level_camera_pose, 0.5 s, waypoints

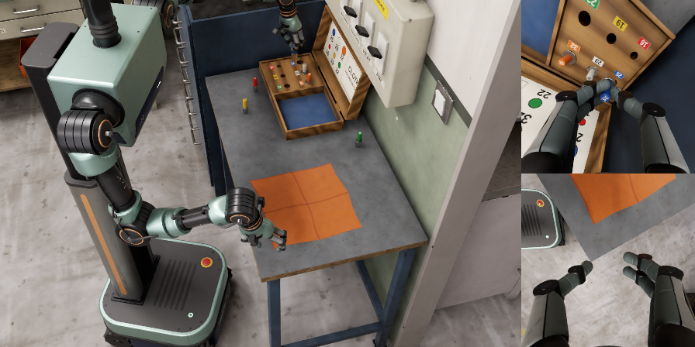R -18 1322 873, 27 95 16, 95 -24 -19, 43, tips 0 -31 145, 12 29 146, -12 29 146. L 82 1321 1748, 14 99 6, -69 5 73, 1, tips 0 10 145, 12 -5 146, -12 -10 147. Base. Camera 2267, -2 76 65, 100 3 0
R495830468527595516595476481043t500500500i500500500m500500500 L521830687514599506431505573001t500500500i500500500m500500500 B500500500

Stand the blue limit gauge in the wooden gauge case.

R496831468527595516595476481044 L526839696512599508420505560000t500491496i500503498m500511495
